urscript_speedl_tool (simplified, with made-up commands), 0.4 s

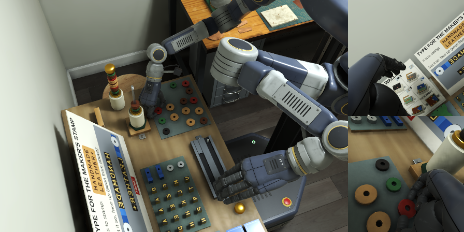R -59 1202 773, 24 96 -14, -51 0 -86, 15, tips 17 25 106, 17 67 108, 7 44 68, -10 40 60, -21 40 54. L 153 761 302, -25 97 -5, 95 26 18, 96, tips 15 12 123, 21 -106 124, 4 -106 125, -13 -107 122, -28 -104 102. Base. Camera 2022, 0 85 53, 100 0 0

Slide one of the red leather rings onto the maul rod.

right: speedl(in_tool([0.026, 0.013, -0.064, -0.03, 0.00, 0.13]), a=5)
right: rq_move(224)
right: set_thumb([0.000, 0.000, 0.000])
right: set_index([0.000, 0.000, 0.000])
right: set_middle([0.000, 0.003, -0.004])
right: set_ring([-0.002, 0.004, -0.002])
right: set_little([-0.001, 0.002, -0.003])
left: speedl(in_tool([0.000, 0.000, 0.000, 0.00, 0.00, 0.00]), a=5)
left: rq_move(0)
left: set_thumb([0.000, 0.000, 0.000])
left: set_index([0.000, 0.000, 0.000])
left: set_middle([0.000, 0.000, 0.000])
left: set_ring([0.000, 0.000, 0.000])
left: set_little([0.000, 0.000, 0.000])
set_base([0.000, 0.000, 0.000])
